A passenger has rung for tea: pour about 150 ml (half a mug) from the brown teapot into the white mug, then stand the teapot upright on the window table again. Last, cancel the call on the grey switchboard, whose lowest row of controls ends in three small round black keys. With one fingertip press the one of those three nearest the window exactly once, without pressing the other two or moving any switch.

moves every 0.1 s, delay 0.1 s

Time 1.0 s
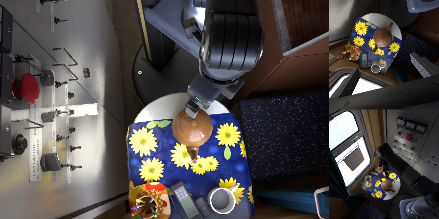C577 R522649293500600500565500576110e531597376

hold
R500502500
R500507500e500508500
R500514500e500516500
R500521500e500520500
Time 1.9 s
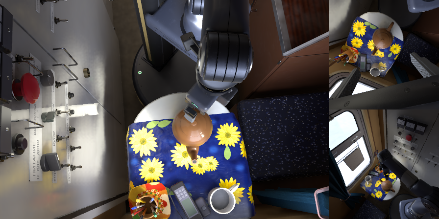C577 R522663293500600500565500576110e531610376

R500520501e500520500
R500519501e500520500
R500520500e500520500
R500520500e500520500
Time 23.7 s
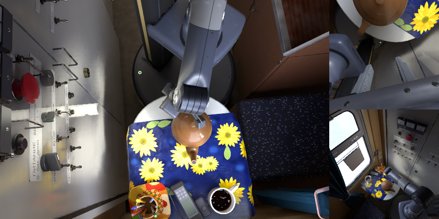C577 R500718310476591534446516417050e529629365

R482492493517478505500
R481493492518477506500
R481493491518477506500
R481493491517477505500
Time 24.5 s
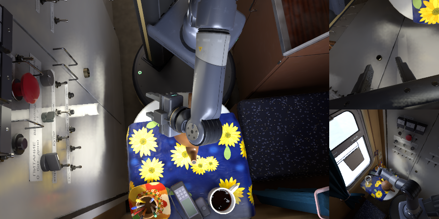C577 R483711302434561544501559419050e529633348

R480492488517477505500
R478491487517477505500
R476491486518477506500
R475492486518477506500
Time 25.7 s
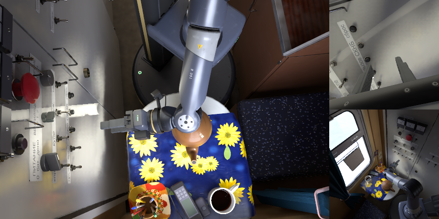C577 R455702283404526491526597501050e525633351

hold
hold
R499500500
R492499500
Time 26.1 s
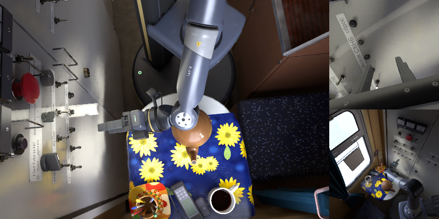C577 R454702283404526489526597503050e525632352

R483498501
R474498501
R471498501
R475499500
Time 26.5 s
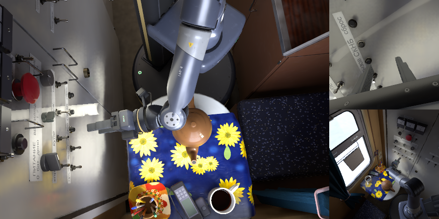C577 R444701283404526489526596503050e522633351

R481499499
R486500498
R490500499
R494500500
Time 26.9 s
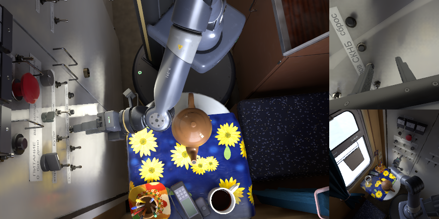C577 R438701282404526490526597503050e519634350

hold
R497500500500500500500
hold
R498500500
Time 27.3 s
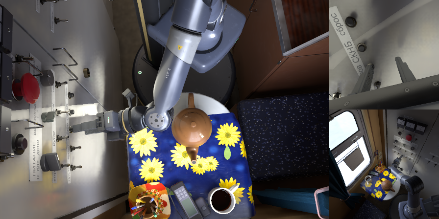C577 R437701282404525489525597503049e519634350

R505500501
R514500502
R528500503
R540499504
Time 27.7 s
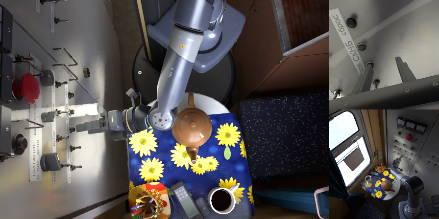C577 R444701283404526489526597503050e521633351

R543499505
R540500505
R532500504
R523500503
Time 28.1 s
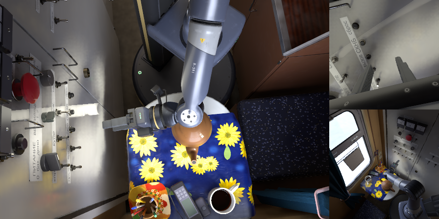C577 R461701285404526489526597503050e528631354

R511500502
hold
R500500500
hold
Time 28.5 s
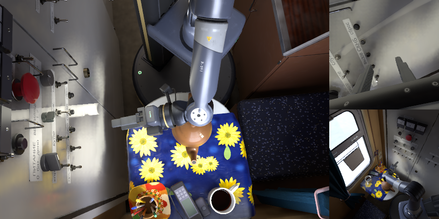C577 R464701285404526489526597503050e529631355

hold
hold
hold
hold
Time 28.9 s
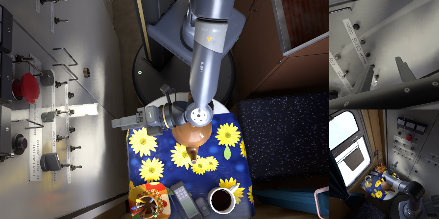C577 R464701285404526489526597503050e529631355

hold
hold
hold
hold
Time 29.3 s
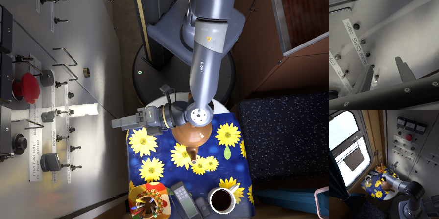C577 R464701285404526489526597503050e529631355

hold
hold
hold
hold
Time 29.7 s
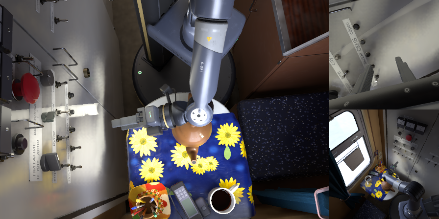C577 R464701285404526489526597503050e528631355

done
